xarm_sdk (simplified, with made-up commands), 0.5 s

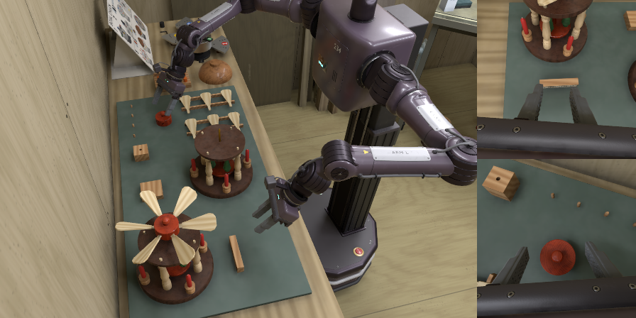R 640 -313 87, 54 19 -82, 33 -94 0, 80. L 529 379 196, 59 -16 -79, -26 -96 0, 37. Base. Camera 810 979 1127, -24 -65 -72, -94 35 0
right.set_servo_cartesian([640.5, -313.1, 86.5, -179.9, -34.7, 19.3])
right.set_gripper_position(619)
left.set_servo_cartesian([529.1, 378.8, 196.5, 179.9, -37.9, -15.2])
left.set_gripper_position(289)
base.move(0.0, 0.0, 0.0)

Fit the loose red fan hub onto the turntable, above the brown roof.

right.set_servo_cartesian([639.0, -312.5, 57.0, -179.8, -35.4, 19.2])
left.set_servo_cartesian([529.1, 378.9, 196.5, 179.9, -37.8, -15.2])
base.move(-0.2, 0.0, 0.0)
